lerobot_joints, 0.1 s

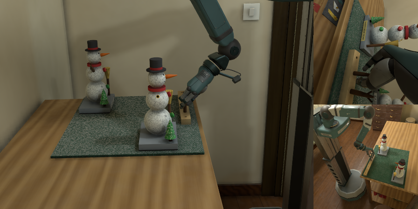R joints -18 87 123 -79 -48, 394 94 58, 46 -32 -83, 58 82 0, 12, tips 15 28 124, 15 65 125, 7 44 75. Torso joints 941. Base. Camera 467 1360 517, 2 -94 -34, -100 -1 -3
{"j1.pos": -18.2, "j2.pos": 87.0, "j3.pos": 123.3, "j4.pos": -78.8, "j5.pos": -48.1, "grip.pos": 12, "thumb_x.pos": 15.3, "thumb_y.pos": 27.9, "thumb_z.pos": 124.5, "index_x.pos": 14.9, "index_y.pos": 65.4, "index_z.pos": 125.0, "middle_x.pos": 6.5, "middle_y.pos": 43.6, "middle_z.pos": 74.5, "t1.pos": 940.7, "forward.pos": 0.0, "left.pos": 0.0, "turn_left.pos": 0.0}

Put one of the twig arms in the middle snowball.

{"j1.pos": -18.1, "j2.pos": 86.9, "j3.pos": 123.4, "j4.pos": -78.9, "j5.pos": -48.1, "grip.pos": 7, "thumb_x.pos": 15.3, "thumb_y.pos": 33.9, "thumb_z.pos": 124.5, "index_x.pos": 15.9, "index_y.pos": 61.4, "index_z.pos": 125.0, "middle_x.pos": 6.5, "middle_y.pos": 43.5, "middle_z.pos": 74.6, "t1.pos": 940.7, "forward.pos": 0.0, "left.pos": 0.0, "turn_left.pos": 0.0}
